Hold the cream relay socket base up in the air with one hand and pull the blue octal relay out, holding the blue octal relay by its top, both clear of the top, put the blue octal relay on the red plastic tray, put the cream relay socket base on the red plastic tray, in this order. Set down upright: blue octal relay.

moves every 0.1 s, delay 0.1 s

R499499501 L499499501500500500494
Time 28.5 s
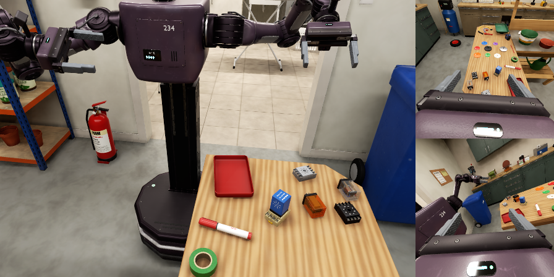C535 R431559435599511507502537407110e342590495 L580566430490550414401506515110e580577548

L497503496501501500500
R500500502 L494509489502503499487
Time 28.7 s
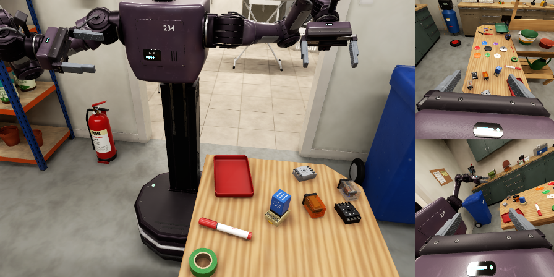C535 R431559435599511507502537407110e342590495 L580566430490550414401506515110e580577548

L490517480503505499500
L485523472505508498481
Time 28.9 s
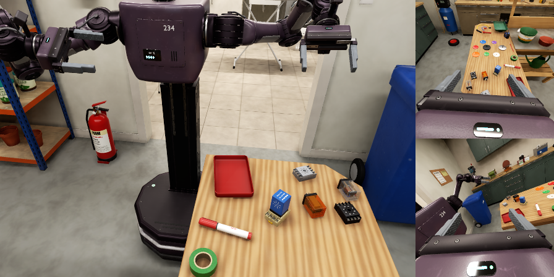C535 R431559435599511507502537407110e342590495 L579569427488552415402506518110e581576547

L482526467507510497500
L482528465508511497475e520484461
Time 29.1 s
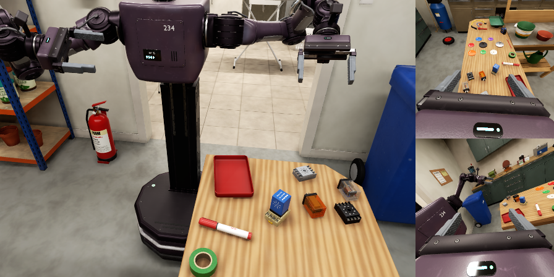C535 R431559435599511507502537407110e342590495 L575575420483556419403507525110e584573542

L481530464508512497500
L481530465508512497490
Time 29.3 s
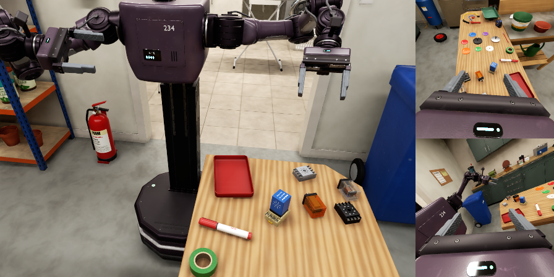C535 R431559435599511507502537407110e342590495 L571581411477562425406507534085e589570534

L481530466509512497500
L481530466509512497496
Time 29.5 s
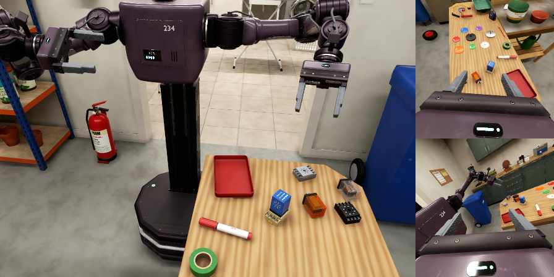C535 R431559435599511507502537407110e342590495 L567588403472567431410506543079e592566524

L480531467508512497500
L481532468508512497500
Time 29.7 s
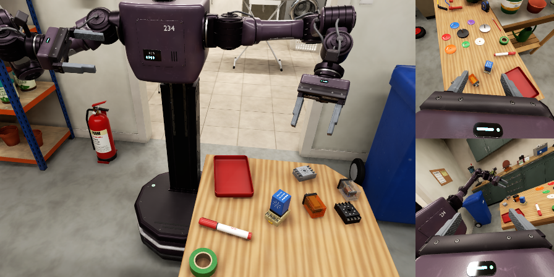C535 R431559435599511507502537407110e342590495 L563595395467572440415505552075e594564512

L482533471507511497500
L482534474507510497500
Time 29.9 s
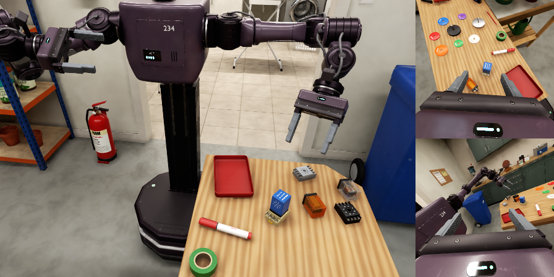C535 R431559435599511507502537407110e342590495 L558603387463577448420503560075e594563500

R499499502 L484530481506508497500
L487525488504506498500
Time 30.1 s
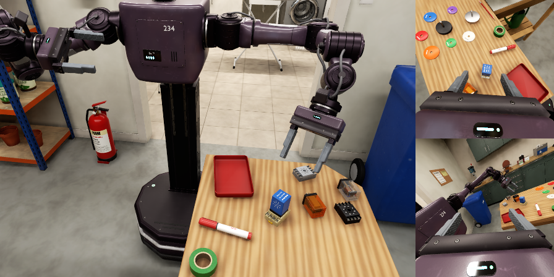C535 R431559435599511507502537407110e342590495 L555611382461580455425501567075e592564489

L493516495502503499500
L497505499500501500500
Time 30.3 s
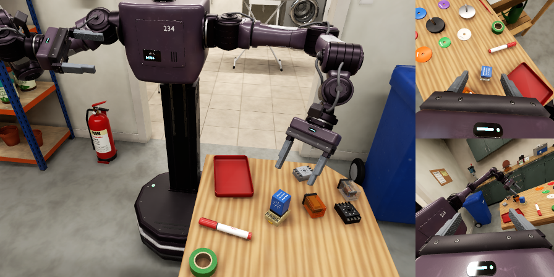C535 R431559435599511507502537407110e342590495 L552616379460582459428500569075e590565483

hold
hold
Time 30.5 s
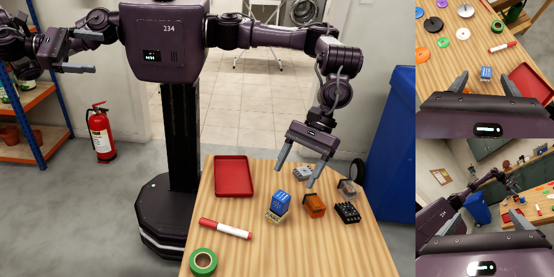C535 R431559435599511507502537407110e342590495 L552617379460582459428500570075e590565482

hold
hold
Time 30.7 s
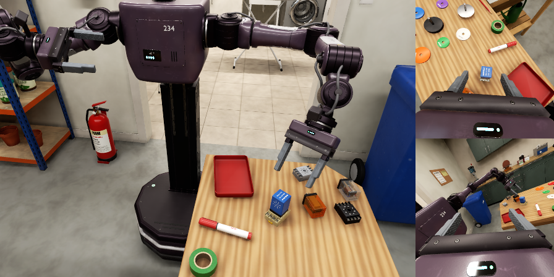C535 R431559435599511507502537407110e342590495 L552617379460582459428500570075e590565482

hold
L499498502
hold
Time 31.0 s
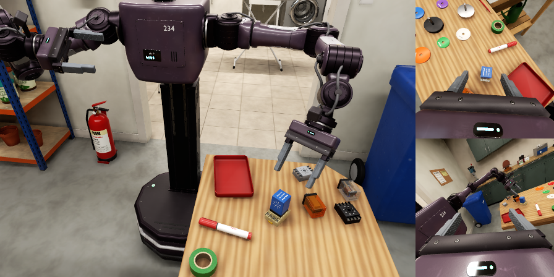C535 R431559435599511507502537407110e342590495 L552617379460582459428500570075e590565482

hold
L499501501
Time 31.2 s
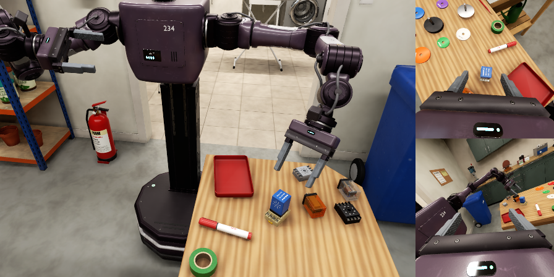C535 R431559435599511507502537407110e342590495 L552617379460582459428500570075e590565482

L496510501500501500500
L493522500500501500493
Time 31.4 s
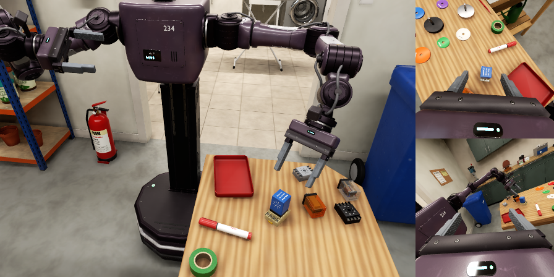C535 R431559435599511507502537407110e342590495 L552617379460582459428500570075e590565482

L490529497500501500500
L489531495500501500485
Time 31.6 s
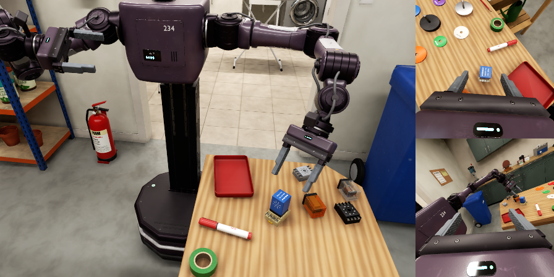C535 R431559435599511507502537407110e342590495 L550622379459582459429500570075e590566481

L490526494
L492518495e497500490
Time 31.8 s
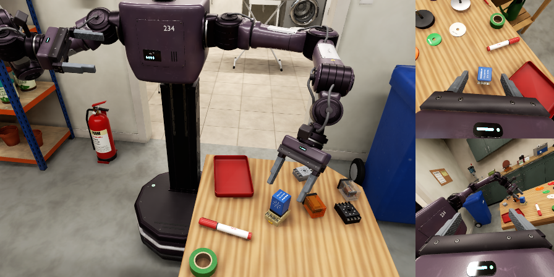C535 R431559435599511507502537407110e342590495 L548629378459582460430499571075e589567479

L496508498e497500494
L498500500e499500496
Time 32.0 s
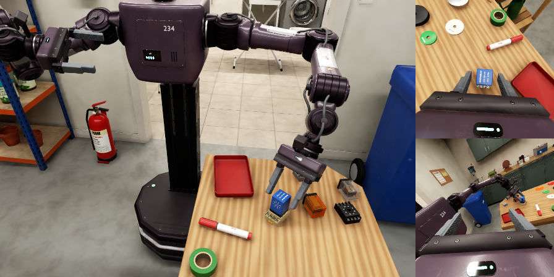C535 R431559435599511507502537407110e342590495 L546634376459582460430499571060e589567478

Le499502496
L499498501499500500460
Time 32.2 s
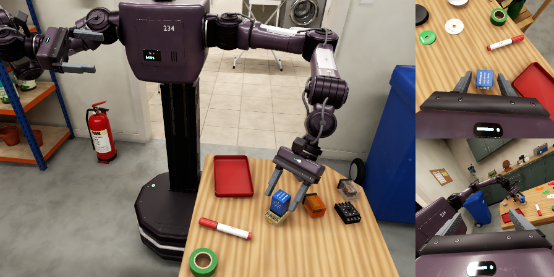C535 R431559435599511507502537407110e342590495 L546635376459582460430499571060e588567477

L500500501500500500460
L500499501500500500460
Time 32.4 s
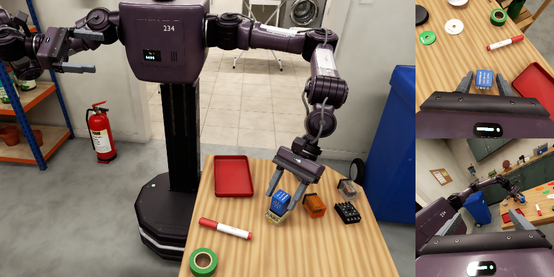C535 R431559435599511507502537407110e342590495 L546634376459582460430500571046e589568478

L499499501500500499465
hold
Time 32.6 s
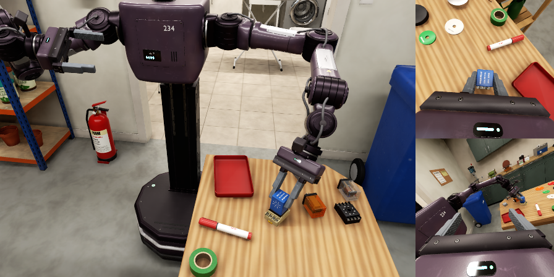C535 R431559435599511507502537407110e342590495 L546634376459582460430500571035e588568478

hold
R505504498499502501496 L499489501
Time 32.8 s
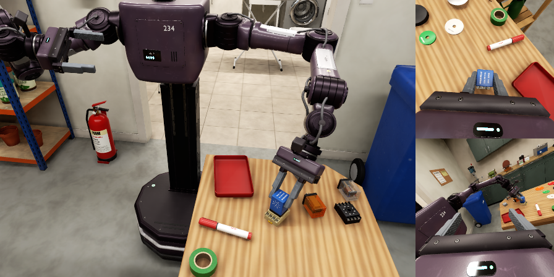C535 R431559435599511507502537407110e342590495 L546634376459582460430500571035e588568477

R511510493498504503492 L499477501
R516514489498505506500 L499465501
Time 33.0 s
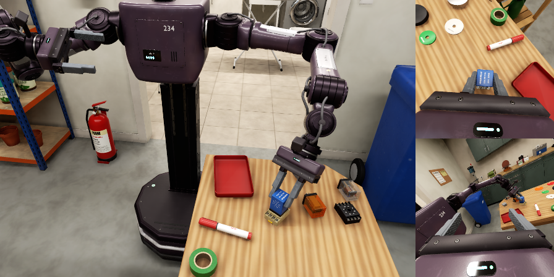C535 R432560434599512506501537407110e342591495 L546633376460582460430500571035e588567477

R520517486497507508488 L497458502
R523520484497509509500 L491453503500498500500
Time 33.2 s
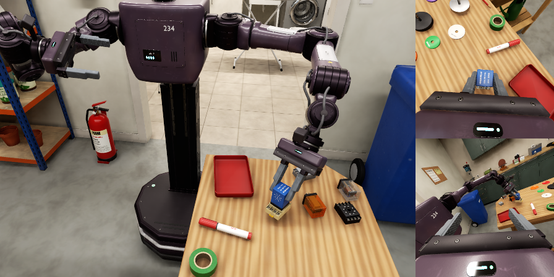C535 R436563431599516502496535407105e343591493 L546626376460582460430500571035e589566478

R523521483496510509495 L483453505
R522521483496510509500 L473459508500498500500
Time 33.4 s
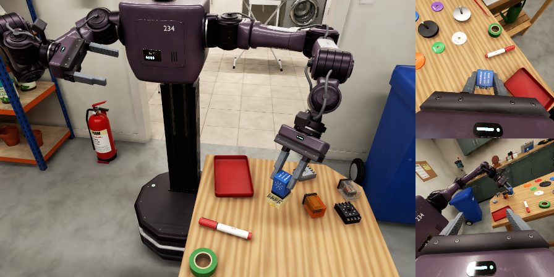C535 R441568427597523495488533406098e344591490 L544616376460582459429500570035e588565477

R521520484496511510496 L464468510500497500500
R520520484496511510500 L457479511500497500500e495493490
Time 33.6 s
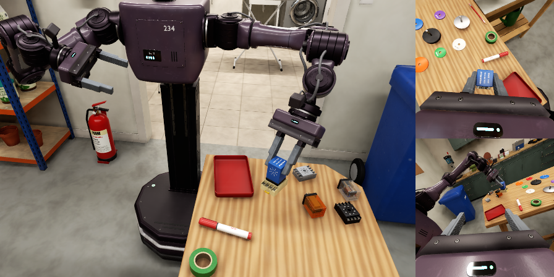C535 R447572423595530487479529407093e346591487 L539606378461582459428500569035e588563476

R521520484496510510496 L452487512500498501500
R521520483496510510500 L452493513500498501500
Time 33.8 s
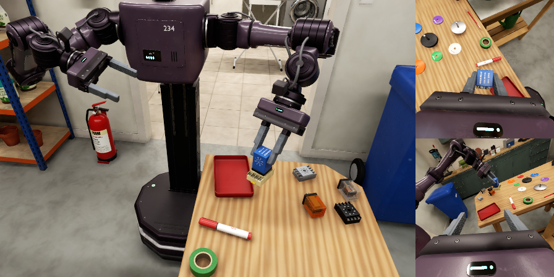C535 R451577419591536479469524408089e348591484 L529602380462582458426500567035e587562474

R521520483496511510500 L451498513500497500500
R521520483496511510500 L451498513
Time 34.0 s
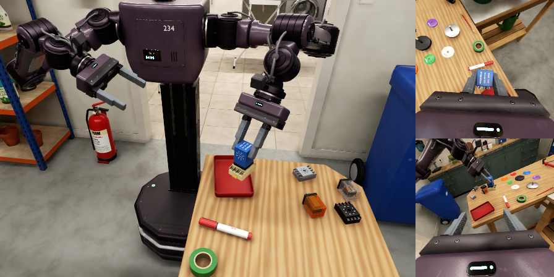C535 R456582415586542471461518410085e351590480 L519600382462582457425500566035e586561471

R521520483496510510500 L451498514499498500500
R521519483496510509500 L453498513500498500500
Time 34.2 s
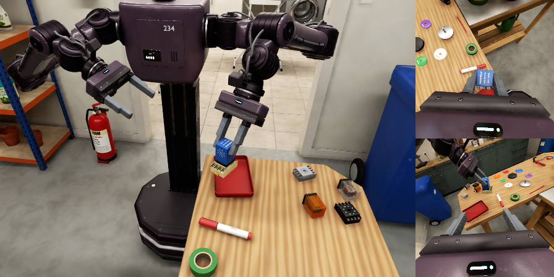C535 R461586411580548463452513413085e354590475 L508600385463582456423500564035e583561467

R521518485497509508500 L456498512500498500500
R517515488498507506500 L464498510
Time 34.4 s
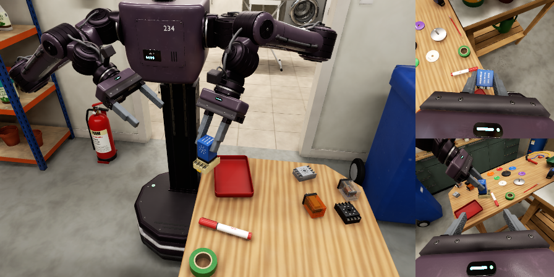C535 R466591407573552456445506416085e359590470 L497600388464582455422500563035e579561461

R512511491498505505500 L473498508
R506505496 L485498505500499501500
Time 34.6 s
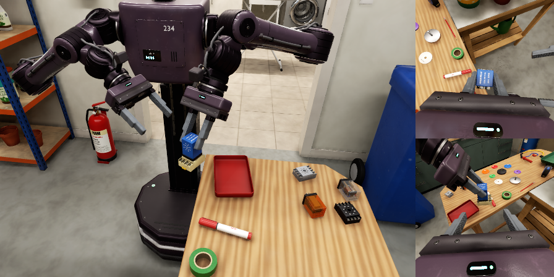C535 R470595404568555452441502419085e363590466 L489600390465582455421500562035e575560456

R502501500
hold
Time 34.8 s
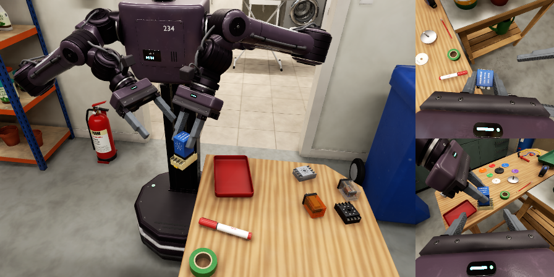C535 R472596402566556450439500421085e366589464 L485600390465582455421500561035e573560454

hold
hold
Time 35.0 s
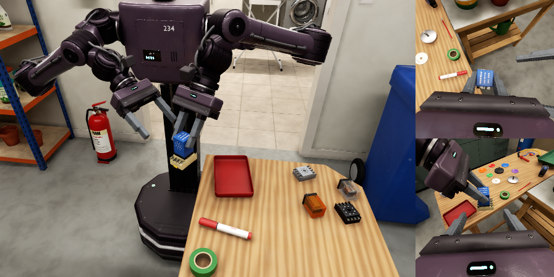C535 R472596402566556450439500421085e366590464 L485600391465582455421500561035e573560454

hold
R498499502500501500500
hold
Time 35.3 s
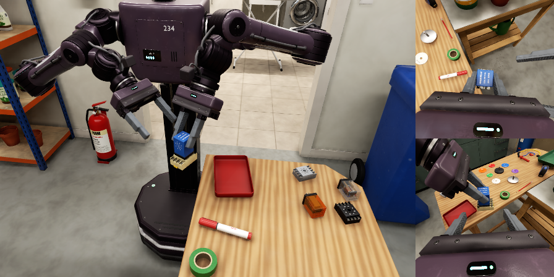C535 R472596402566556450439500421085e366590464 L486600390465582455421500561035e573560454

R499498502
hold
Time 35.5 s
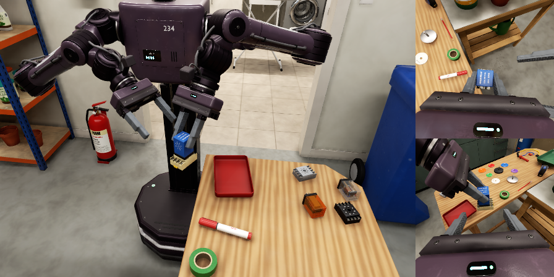C535 R472596403565556449438500421085e365590464 L486600390465582455421500561035e573560454

hold
hold
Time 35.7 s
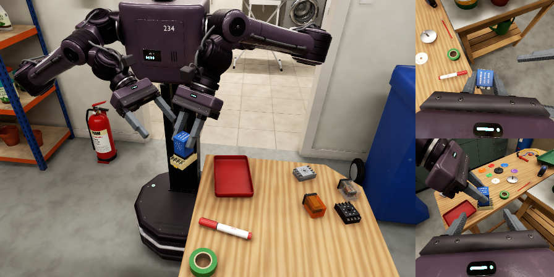C535 R472596403565556449438500421085e365589464 L486600391465582455421500561035e573560454

R506506496
R513512490
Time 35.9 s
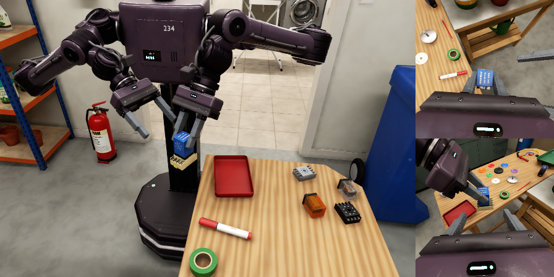C535 R473597402565556449438500421085e366590464 L485600391465582455421500561035e573560454

R519516486
R521518485500499500495
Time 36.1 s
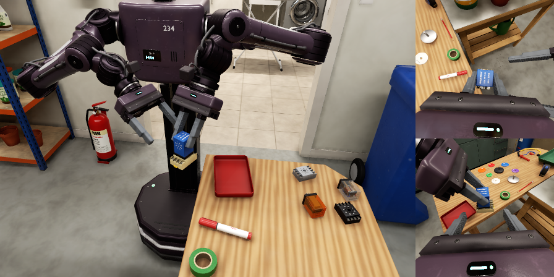C535 R476600399565556449438500421085e368591463 L485600391465582455421500561035e573560454

R521518485
R520517485499500500491
